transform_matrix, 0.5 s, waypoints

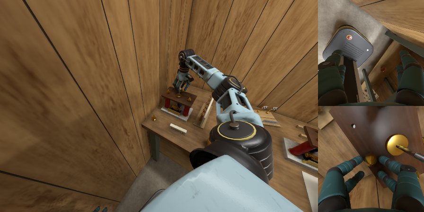R 467 -580 933, 0 0 -100, 25 97 0, 32, tips 19 -24 131, 19 24 131, -19 23 131, -19 -23 131. L 239 171 709, 11 -37 -92, 67 -65 34, 112, tips 19 66 131, 19 -66 131, -19 -66 131, -19 66 131. Base. Head -42 45. Camera 112 -56 1375, 53 -47 -71, -67 -74 0
right matrix: -0.969 0.246 0.001 0.467 0.246 0.969 0.000 -0.580 -0.001 0.000 -1.000 0.933; gripper: 0.032; thumb: 0.019 -0.024 0.131; index: 0.019 0.024 0.131; middle: -0.019 0.023 0.131; ring: -0.019 -0.023 0.131
left matrix: 0.731 0.674 0.109 0.239 0.658 -0.654 -0.374 0.171 -0.181 0.345 -0.921 0.709; gripper: 0.112; thumb: 0.019 0.066 0.131; index: 0.019 -0.066 0.131; middle: -0.019 -0.066 0.131; ring: -0.019 0.066 0.131
base: 0.000 0.000 0.000
head: -0.731 0.784

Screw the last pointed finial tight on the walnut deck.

right matrix: -0.964 0.266 0.000 0.467 0.266 0.964 0.001 -0.581 0.001 0.001 -1.000 0.932; gripper: 0.022; thumb: 0.019 -0.021 0.132; index: 0.019 0.019 0.131; middle: -0.019 0.015 0.132; ring: -0.019 -0.016 0.131
left matrix: 0.731 0.673 0.109 0.239 0.658 -0.654 -0.372 0.171 -0.179 0.344 -0.922 0.709
